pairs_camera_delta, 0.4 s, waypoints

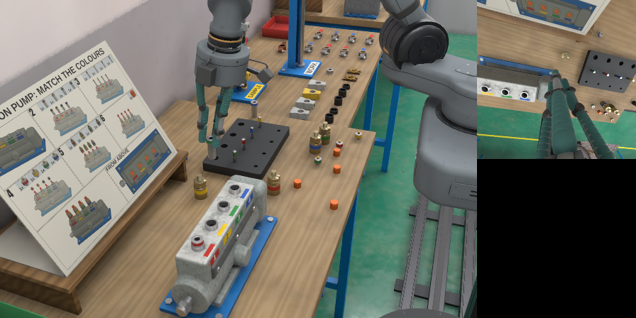R -57 -46 1081, -15 83 55, -55 -53 65, 21. Base. Camera 1512, -3 -83 -56

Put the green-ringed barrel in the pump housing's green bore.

position x=+26 y=+69 z=-130 rotation rx=-0.5 ry=-4.3 rz=-3.7 grip=-5 | base forward=+0 left=+0 turn_left=+0.0
